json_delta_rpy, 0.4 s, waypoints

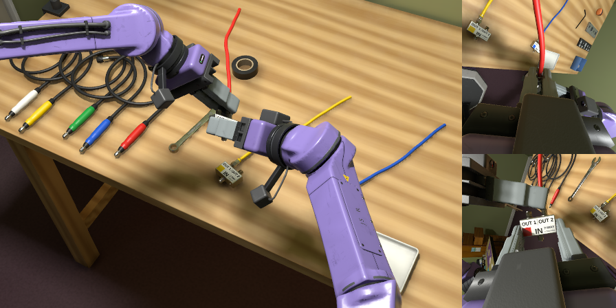R 573 47 1052, 3 91 -42, 61 -35 -71, 54. L 613 82 1058, 33 -53 -78, 28 -73 62, 11. Camera 91 -438 1865, 43 44 -79, 63 -77 -8

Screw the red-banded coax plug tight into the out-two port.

{"right": {"position": {"x": 1.3, "y": -0.7, "z": 1.2}, "rotation": {"roll": 0.2, "pitch": -0.4, "yaw": -0.7}, "grip": 0.47}, "left": {"position": {"x": 1.6, "y": 1.0, "z": -2.0}, "rotation": {"roll": -22.2, "pitch": -20.4, "yaw": -8.0}, "grip": 0.08}}
